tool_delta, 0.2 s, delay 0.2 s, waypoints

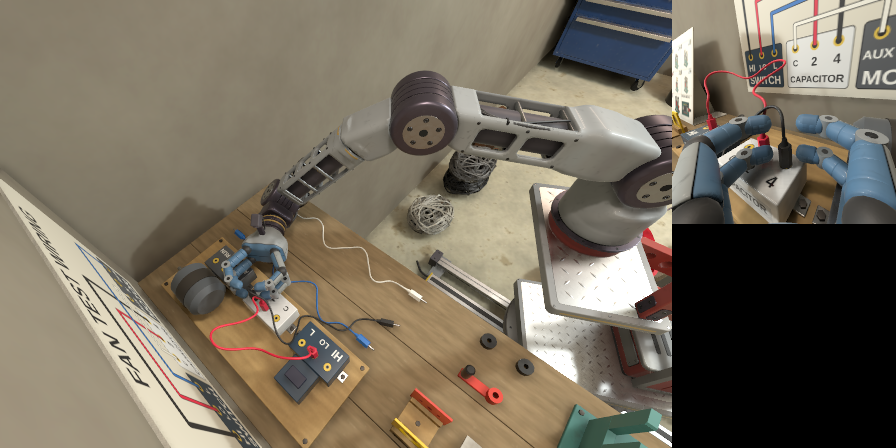R -194 573 261, -14 -3 -99, -99 3 14, 23, tips 18 -20 131, 18 20 131, -18 20 131, -18 -20 131. Base. Camera 655, -4 80 60, 100 5 0

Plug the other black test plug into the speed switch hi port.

R515500474499500500499t500500500i500501500m500499500r500500500 B500500500
